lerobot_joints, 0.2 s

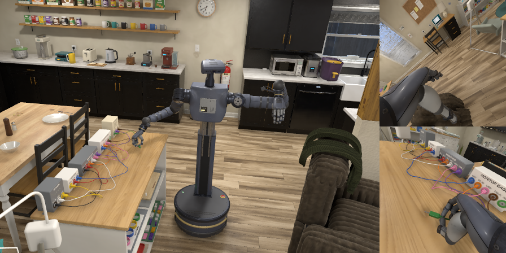R joints -52 12 52 116 52 -44 21, 192 -542 39, 30 20 -93, 58 -82 0, 0, tips 17 36 106, 19 52 107, 6 45 64, -10 42 57, -22 41 52. L joints 8 88 34 111 90 -95 20, 410 452 472, 0 0 -100, -100 0 0, 96, tips 15 12 123, 21 -106 124, 4 -106 125, -13 -107 122, -28 -104 102. Torso joints 802. Base. Camera 2222 89 1198, -90 -10 -42, -12 99 4
{"right_j1.pos": -52.0, "right_j2.pos": 11.7, "right_j3.pos": 51.7, "right_j4.pos": 116.0, "right_j5.pos": 51.9, "right_j6.pos": -43.5, "right_j7.pos": 21.3, "right_grip.pos": 0, "right_thumb_x.pos": 17.5, "right_thumb_y.pos": 36.2, "right_thumb_z.pos": 105.9, "right_index_x.pos": 19.3, "right_index_y.pos": 52.4, "right_index_z.pos": 107.5, "right_middle_x.pos": 6.4, "right_middle_y.pos": 44.9, "right_middle_z.pos": 64.2, "right_ring_x.pos": -10.2, "right_ring_y.pos": 42.2, "right_ring_z.pos": 57.3, "right_little_x.pos": -21.9, "right_little_y.pos": 41.0, "right_little_z.pos": 52.4, "left_j1.pos": 8.1, "left_j2.pos": 88.2, "left_j3.pos": 34.0, "left_j4.pos": 111.2, "left_j5.pos": 90.4, "left_j6.pos": -95.3, "left_j7.pos": 20.3, "left_grip.pos": 100, "left_thumb_x.pos": 15.0, "left_thumb_y.pos": 12.0, "left_thumb_z.pos": 123.1, "left_index_x.pos": 21.1, "left_index_y.pos": -105.7, "left_index_z.pos": 124.2, "left_middle_x.pos": 4.0, "left_middle_y.pos": -106.2, "left_middle_z.pos": 125.3, "left_ring_x.pos": -12.6, "left_ring_y.pos": -106.9, "left_ring_z.pos": 121.5, "left_little_x.pos": -28.2, "left_little_y.pos": -104.4, "left_little_z.pos": 102.2, "t1.pos": 802.4, "forward.pos": 0.0, "left.pos": 0.0, "turn_left.pos": 0.0}

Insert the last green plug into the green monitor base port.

{"right_j1.pos": -51.4, "right_j2.pos": 10.3, "right_j3.pos": 53.9, "right_j4.pos": 117.8, "right_j5.pos": 49.1, "right_j6.pos": -45.8, "right_j7.pos": 25.4, "right_grip.pos": 0, "right_thumb_x.pos": 17.5, "right_thumb_y.pos": 39.3, "right_thumb_z.pos": 104.5, "right_index_x.pos": 19.8, "right_index_y.pos": 48.9, "right_index_z.pos": 105.4, "right_middle_x.pos": 6.4, "right_middle_y.pos": 44.9, "right_middle_z.pos": 63.2, "right_ring_x.pos": -10.2, "right_ring_y.pos": 43.1, "right_ring_z.pos": 56.4, "right_little_x.pos": -21.7, "right_little_y.pos": 41.4, "right_little_z.pos": 51.8, "left_j1.pos": 8.1, "left_j2.pos": 88.2, "left_j3.pos": 34.1, "left_j4.pos": 111.2, "left_j5.pos": 90.4, "left_j6.pos": -95.3, "left_j7.pos": 20.3, "left_grip.pos": 100, "left_thumb_x.pos": 15.0, "left_thumb_y.pos": 12.0, "left_thumb_z.pos": 123.1, "left_index_x.pos": 21.1, "left_index_y.pos": -105.6, "left_index_z.pos": 124.2, "left_middle_x.pos": 4.0, "left_middle_y.pos": -106.2, "left_middle_z.pos": 125.3, "left_ring_x.pos": -12.6, "left_ring_y.pos": -106.9, "left_ring_z.pos": 121.5, "left_little_x.pos": -28.2, "left_little_y.pos": -104.4, "left_little_z.pos": 102.2, "t1.pos": 802.4, "forward.pos": 0.1, "left.pos": 0.0, "turn_left.pos": 0.0}
